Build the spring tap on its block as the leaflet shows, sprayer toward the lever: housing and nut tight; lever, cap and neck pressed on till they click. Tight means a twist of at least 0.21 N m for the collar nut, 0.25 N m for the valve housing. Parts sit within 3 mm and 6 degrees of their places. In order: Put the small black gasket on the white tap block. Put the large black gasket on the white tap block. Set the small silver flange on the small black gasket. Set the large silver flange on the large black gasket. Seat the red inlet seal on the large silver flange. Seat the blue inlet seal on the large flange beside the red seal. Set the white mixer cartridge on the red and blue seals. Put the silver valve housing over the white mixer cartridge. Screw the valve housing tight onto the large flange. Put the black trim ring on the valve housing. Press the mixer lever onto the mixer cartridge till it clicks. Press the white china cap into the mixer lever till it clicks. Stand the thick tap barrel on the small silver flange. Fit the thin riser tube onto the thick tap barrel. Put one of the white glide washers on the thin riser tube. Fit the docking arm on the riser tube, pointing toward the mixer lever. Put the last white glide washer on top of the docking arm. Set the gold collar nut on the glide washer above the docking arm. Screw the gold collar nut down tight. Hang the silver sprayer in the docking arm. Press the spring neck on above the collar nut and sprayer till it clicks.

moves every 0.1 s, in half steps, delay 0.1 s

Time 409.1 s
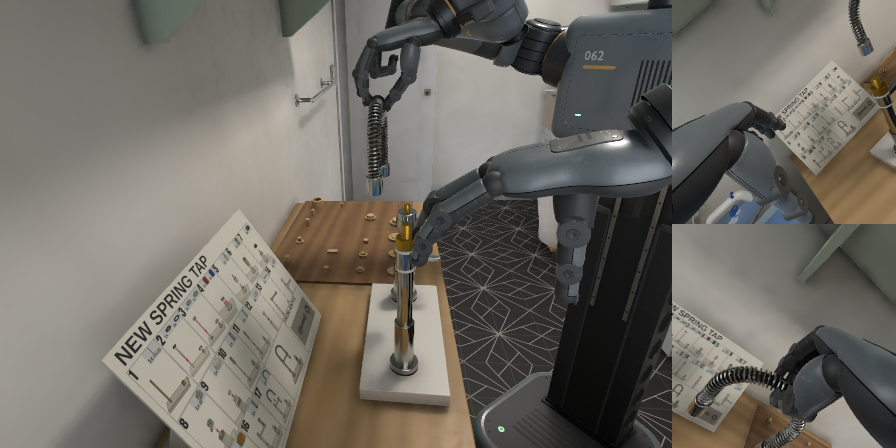C525 R520525412470595506406469516015t517531623i525562625m506562624r487542556e543489494 L533545323476596511589527462096t517513622i529394623m506393625r482393621e645532334

R537520440e516460436
R523520463e513474461
R511514486e508488480
hold
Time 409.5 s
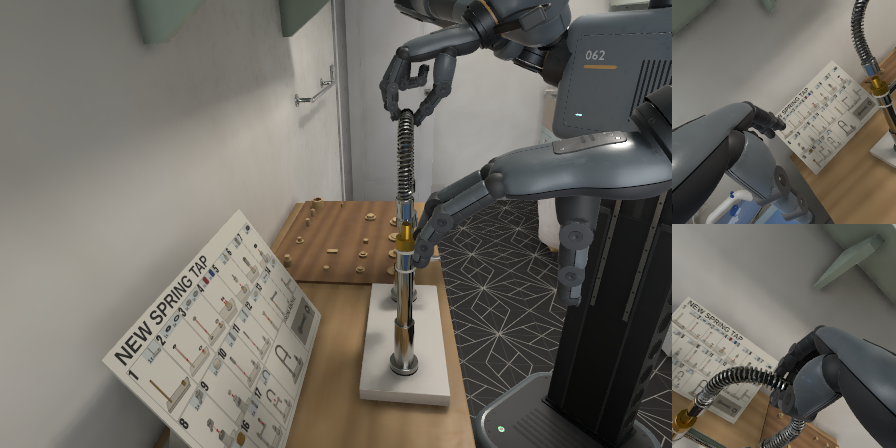C525 R527529401470595507406469516015t517531623i525562625m506562624r487542556e546483484 L534545322475596511589527462096t517513622i529394623m506393625r482393621e645532334

R500498502
hold
hold
R500504500500496502500e502494502
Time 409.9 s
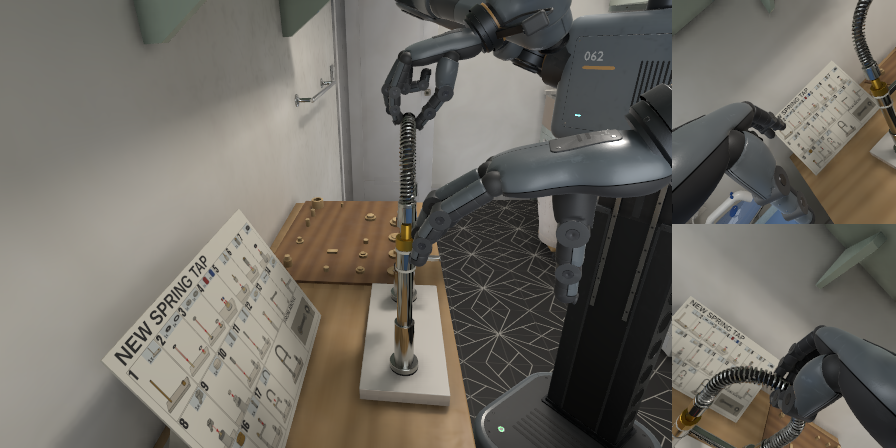C525 R527530401470595506406469516015t517531623i525562625m506562624r487542556e546483484 L533545323476596511589527462096t517513622i529394623m506393625r482393621e645532334

R498510500e503490504
R498514502500498500500e504490501
R500516502500498500500e504494499
R500516500e501500496
